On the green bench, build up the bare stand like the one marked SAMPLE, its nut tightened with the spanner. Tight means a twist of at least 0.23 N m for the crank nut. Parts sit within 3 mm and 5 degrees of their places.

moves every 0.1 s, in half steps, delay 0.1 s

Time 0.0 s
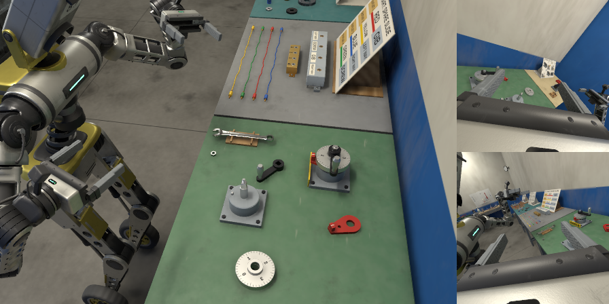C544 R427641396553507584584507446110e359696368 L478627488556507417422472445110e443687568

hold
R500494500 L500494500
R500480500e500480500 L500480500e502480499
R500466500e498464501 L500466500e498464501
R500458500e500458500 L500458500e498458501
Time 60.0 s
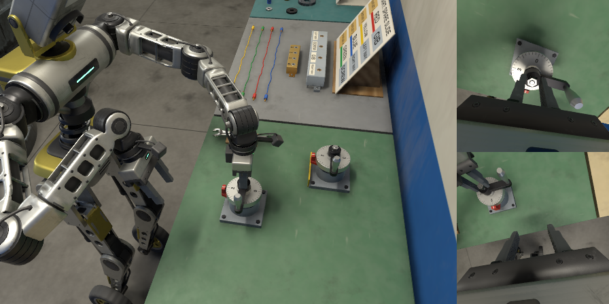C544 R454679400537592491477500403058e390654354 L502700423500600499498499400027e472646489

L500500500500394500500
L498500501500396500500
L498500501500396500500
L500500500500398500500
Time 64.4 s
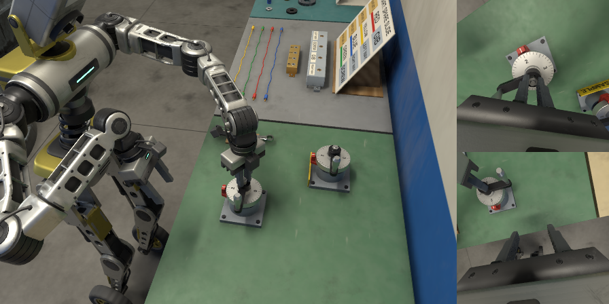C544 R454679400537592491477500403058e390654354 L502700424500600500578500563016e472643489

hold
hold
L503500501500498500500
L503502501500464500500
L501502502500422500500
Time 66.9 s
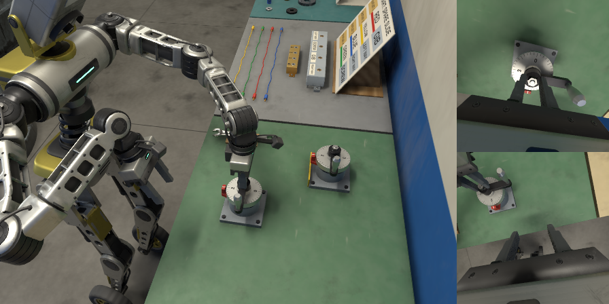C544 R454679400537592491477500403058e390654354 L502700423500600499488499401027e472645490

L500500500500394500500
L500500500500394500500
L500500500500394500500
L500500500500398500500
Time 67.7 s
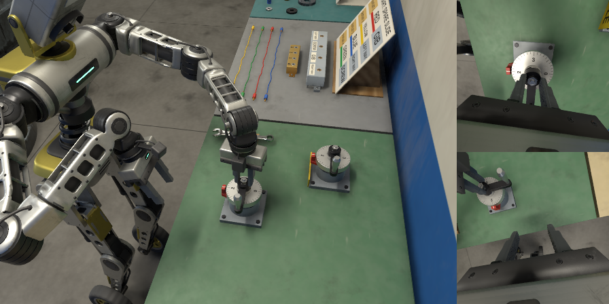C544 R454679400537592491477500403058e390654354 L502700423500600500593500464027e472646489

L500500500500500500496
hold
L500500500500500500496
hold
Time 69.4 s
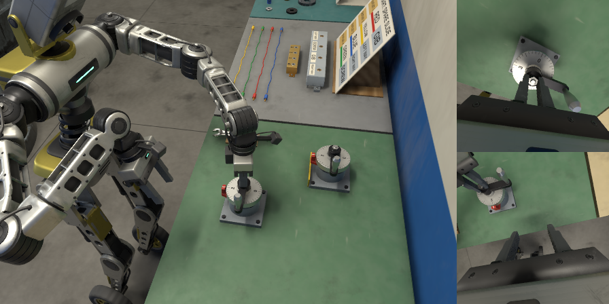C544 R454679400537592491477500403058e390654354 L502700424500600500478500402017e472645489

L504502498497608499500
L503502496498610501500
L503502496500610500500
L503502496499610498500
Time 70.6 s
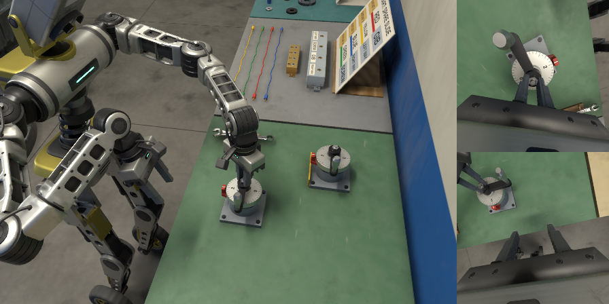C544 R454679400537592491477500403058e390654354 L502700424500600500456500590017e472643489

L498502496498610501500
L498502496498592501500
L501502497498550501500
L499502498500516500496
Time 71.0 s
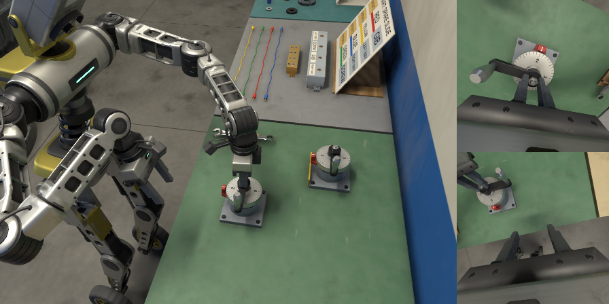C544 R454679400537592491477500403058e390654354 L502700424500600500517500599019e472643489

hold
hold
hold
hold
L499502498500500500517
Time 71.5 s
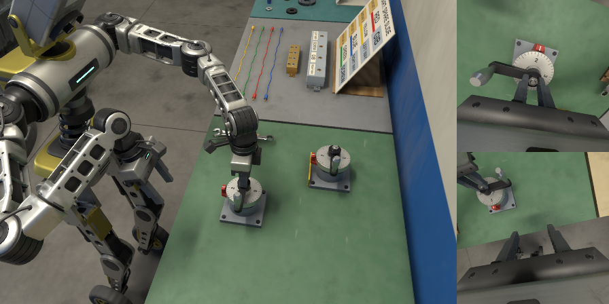C544 R454679400537592491477500403058e390654354 L502700424500600500518500598019e473643489

hold
hold
hold
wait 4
L501480502498498501503
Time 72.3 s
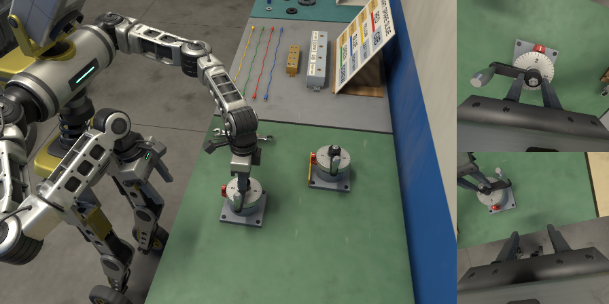C544 R454679400537592491477500403058e390654354 L502700423500600500518500598036e472643489

L501462506498492501500
L498462522500474504500
L495476539502454508500e518498543
L497492547500442509500e521512554
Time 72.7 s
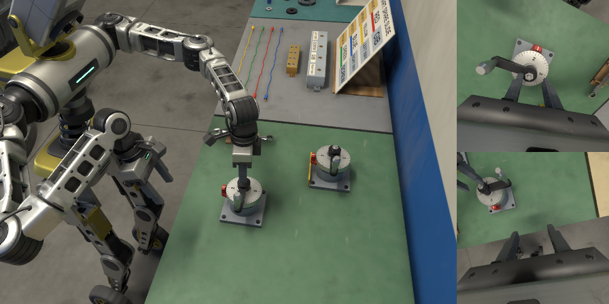C544 R454679400537592491477500403058e390654354 L502694427498600500504501600039e474640492

L496506549498440510500
L496510549497440508500
L494512548497438508500
L495512547496438509500
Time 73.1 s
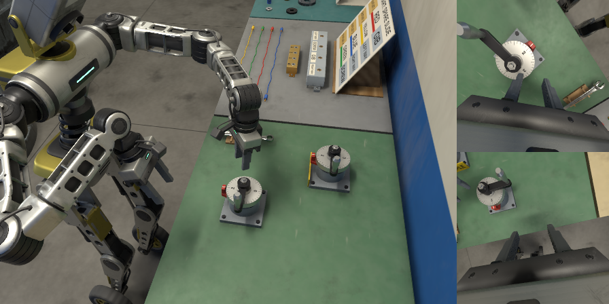C544 R454679400537592491477500403058e390654354 L501695439492600495454501589039e480644509

L497512547496438509500
L498510548495438507500
L497510547492440506500
L498510548492440506500
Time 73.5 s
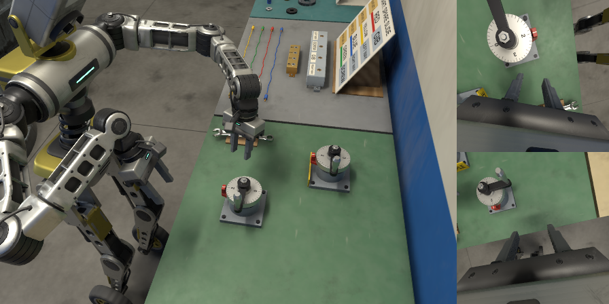C544 R454679400537592491477500403058e390654354 L500697449491599486418501558039e481648525

L500510547494438505500
L500510547493438504500
L500512547490440503500
L502510546489440501500
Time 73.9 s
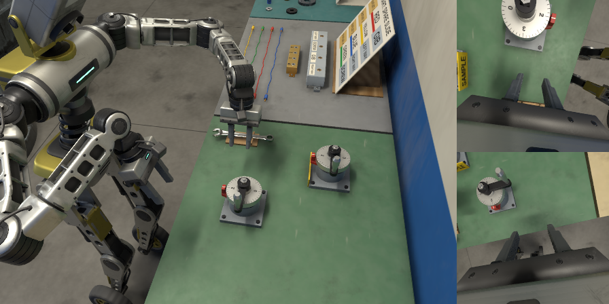C544 R454679400537592491477500403058e390654354 L500700460497597476401500514039e479651541

L502510546491438500500
L503510548493438499500
L504512550493438499500
L504510550492440497500
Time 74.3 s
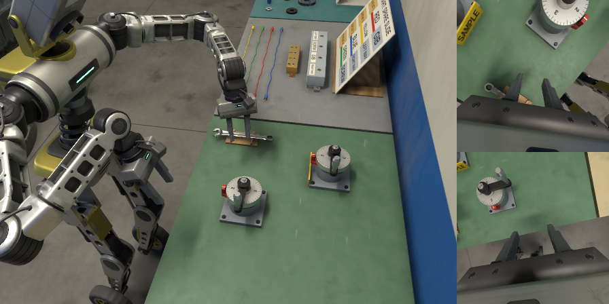C544 R454679400537592491477500403058e390654354 L501702471510595471405500467039e474652555

L504510550491440496500
L504510550493438495500
L503510553493438495500
L503510553493438495500
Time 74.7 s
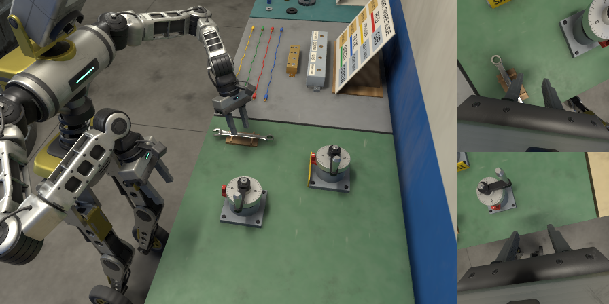C544 R454679400537592491477500403058e390654354 L502704482526593474430500428039e468653566

L503512553495440494500
L503516553496442493500
L503522548499446494500
L502528535500460496500e493504508
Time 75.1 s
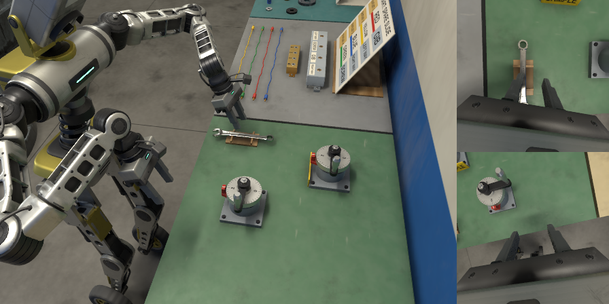C544 R454679400537592491477500403058e390654354 L503708494540590486468499405039e463654572

L501528520498478496500
L500518509499490498500
hold
hold
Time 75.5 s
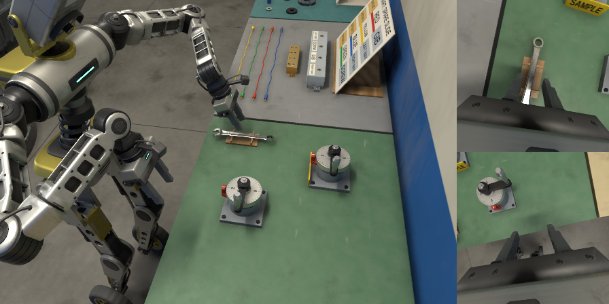C544 R454679400537592491477500403058e390654354 L503712497543590490478499402039e463654572

hold
hold
L500518500
L501536502
L499546503501502502500
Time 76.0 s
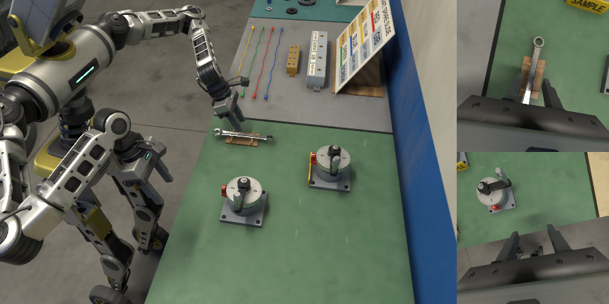C544 R454679400537592491477500403058e390654354 L503716497543590490478499402039e462656572

L498546501
L500540500
L500530500
L500518500
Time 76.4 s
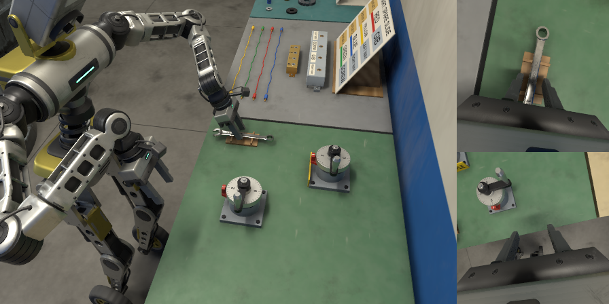C544 R454679400537592491477500403058e390654354 L503724497542590490477500403039e462659571

hold
hold
hold
L500500500500500500461
hold
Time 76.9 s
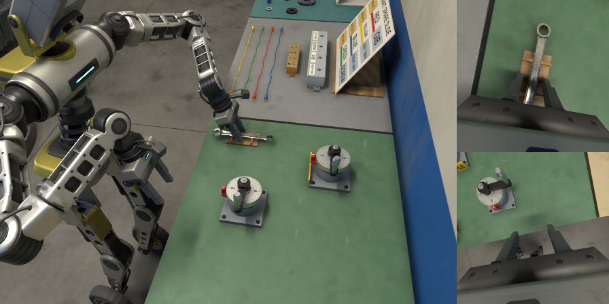C544 R454679400537592491477500403058e390654354 L503725497542590490477500403035e462660571

hold
hold
L502488499
L502466495
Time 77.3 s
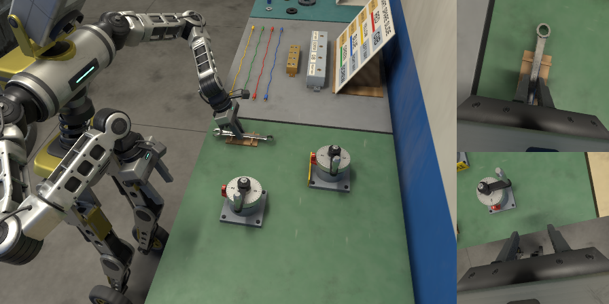C544 R454679400537592491477500403058e390654354 L503725497542590490477500403017e462660571

L512452471500498500500
L528452436500496500500
L538458408502496499500e555504415
L541462397502494499500
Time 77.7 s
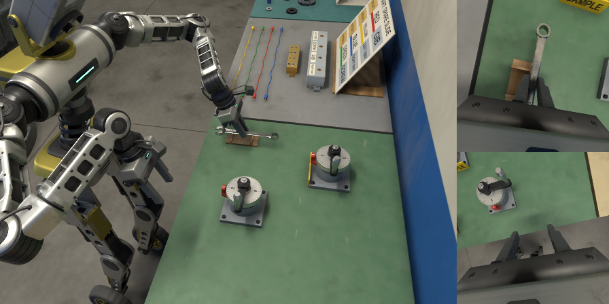C544 R454679400537592491477500403058e390654354 L507716487542590491479500402017e466659565

L542464395499494498500
L542466395499494498500
L542466395499494498500
L544464394499496498500
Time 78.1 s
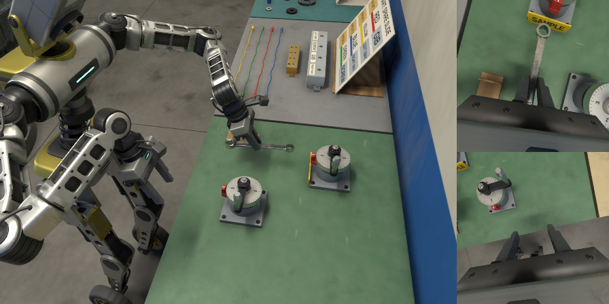C544 R454679400537592491477500403058e390654354 L517707461543590493484500401017e478659535

L544464394499496498500
L542466395499494498500
L542470399499494498500
L540474407499496498500
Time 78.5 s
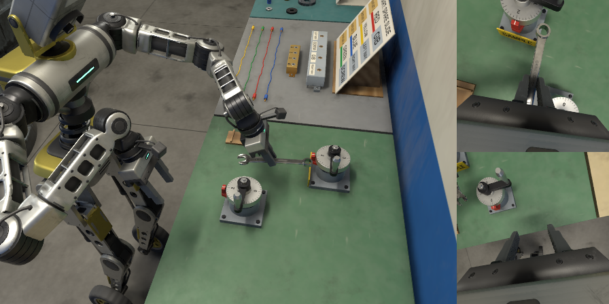C544 R454679400537592491477500403058e390654354 L525701440543590495488500401017e479655515

L534482422499498498500
L524496442499498498500
L516506467
L509506486
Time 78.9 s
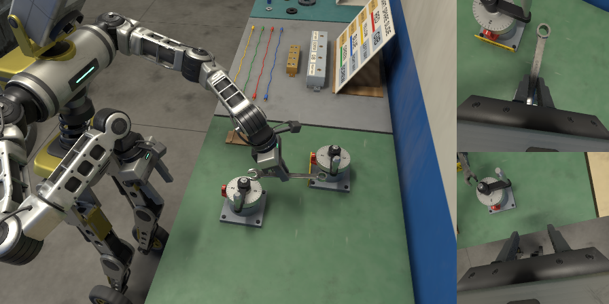C544 R454679400537592491477500403058e390654354 L531699425543590496490501400017e473650491

hold
hold
hold
hold
L493504499496500500500
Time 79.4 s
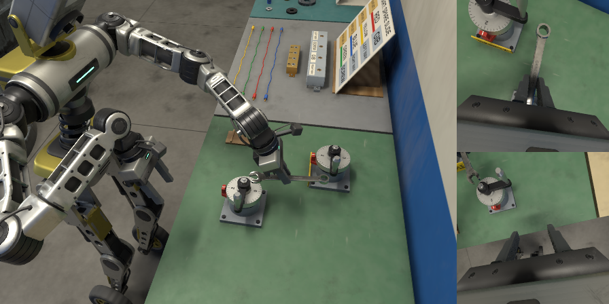C544 R454679400537592491477500403058e390654354 L532699424543590496490500400017e471649488

L485508497491500500500
L483508498
L483502498
L485500497498500501500
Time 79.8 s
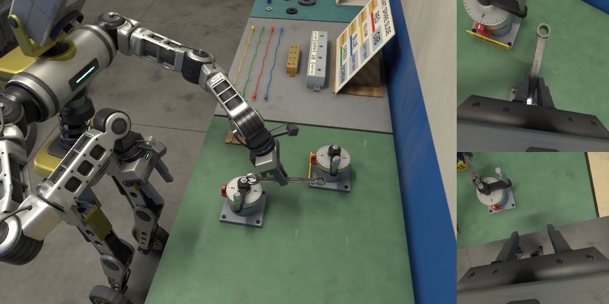C544 R454679400537592491477500403058e390654354 L529700424543590492490496401017e473651492

L479500495499500503500
L471500492
L468500490
L468500490
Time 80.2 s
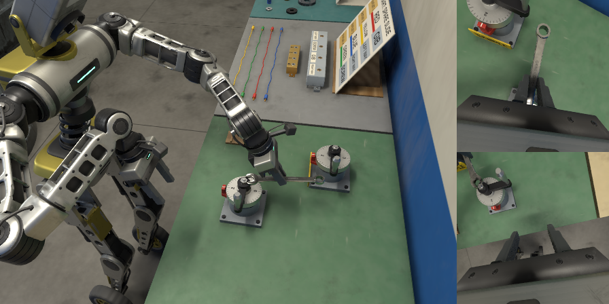C544 R455679400537593491477500403058e390654354 L527701423544590493492496400018e473652493

hold
hold
hold
hold
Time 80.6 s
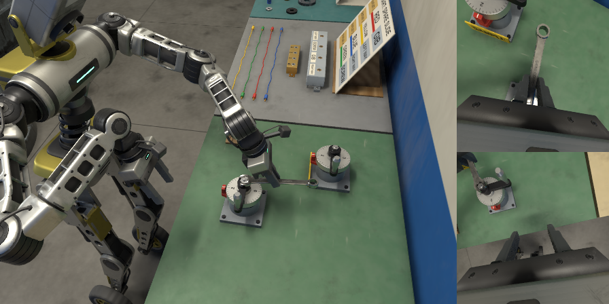C544 R454679400537592491477500403058e390654354 L524700423543590492491496401017e473652493

L500498491499514498500
L498498483498526496500
L497500481500528496500
L495502482501528497500
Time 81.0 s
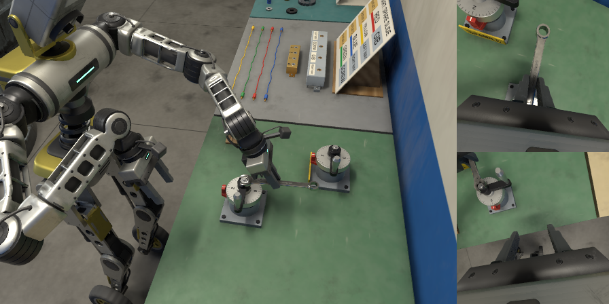C544 R454679400537592491477500403058e390654354 L524700421543589488482495402017e474653494

L494502480500528500500
L493502481500526500500
L493500483499526498500
L493500483500524500500
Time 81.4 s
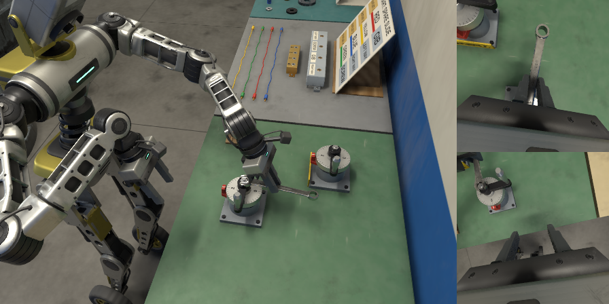C544 R454679400537592491477500403058e390654354 L523700416541589479463495407018e474653495

L492500484500522500500
L492500484500522500500
L494500488500518500500
L494500489499514498500
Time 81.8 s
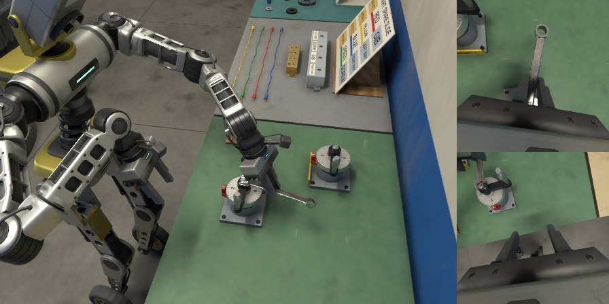C544 R454679400537592491477500403058e390654354 L522700414538589475452496413018e474653494

L495500491498510501500
hold
hold
hold
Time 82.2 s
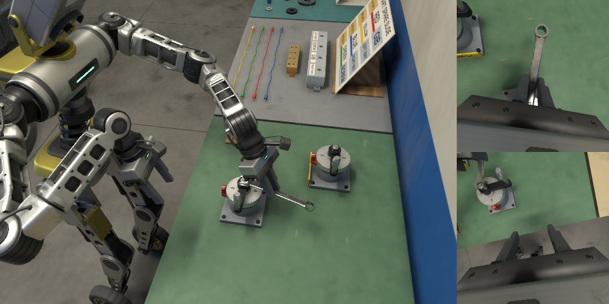C544 R454679400537592491477500403058e390654354 L522700413537589473448496415018e473653494

hold
L501500502498496501500
L505498506498488501500
L518494504500490500500
L529484499
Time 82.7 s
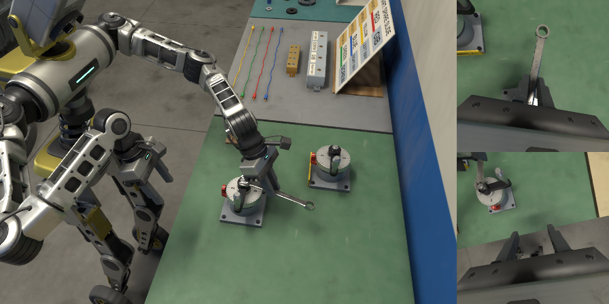C544 R454679400537592491477500403058e390654354 L524700413538589475452495412017e473652493

L526462498
L519444506
L501464536499496498500
L482498570499492498500
